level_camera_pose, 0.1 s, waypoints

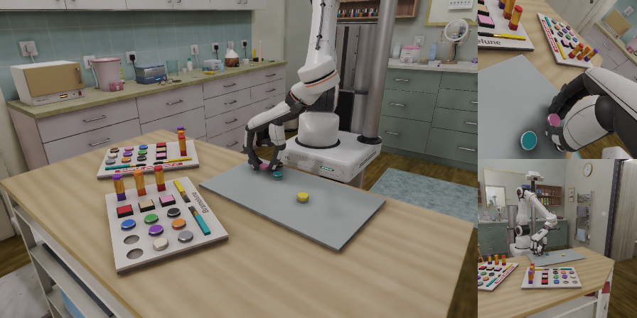R 63 388 838, -1 100 1, -87 -1 48, 23, tips 21 45 177, 34 89 178, 9 89 178, -14 57 92, -30 56 84. Base. Camera 421, -1 40 91, 100 3 0
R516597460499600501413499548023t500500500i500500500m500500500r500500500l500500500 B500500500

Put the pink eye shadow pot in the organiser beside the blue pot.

R516597460500600501412499548007t501512496i499493498m500494498r500500494l501501494
